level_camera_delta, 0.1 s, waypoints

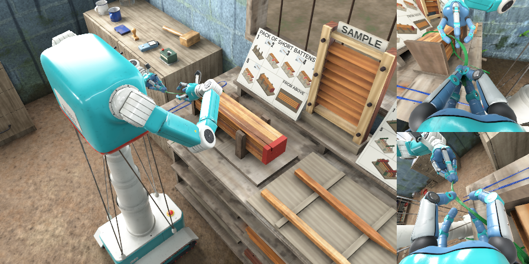R -147 1099 1355, -70 49 52, 41 87 -26, 36, tips 0 -25 123, 25 0 123, 0 25 123, -24 0 123. L -243 1117 1415, 75 21 -63, -35 -68 -64, 0, tips 0 5 125, 6 0 128, 0 -6 128, -6 0 128. Base. Camera 2093, -4 71 70, 100 6 0

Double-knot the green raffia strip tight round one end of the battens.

R501506501500500500499t500500500i500500500m500500500r500500500 L500500500500500500500t500482489i470500482m500531481r531500482
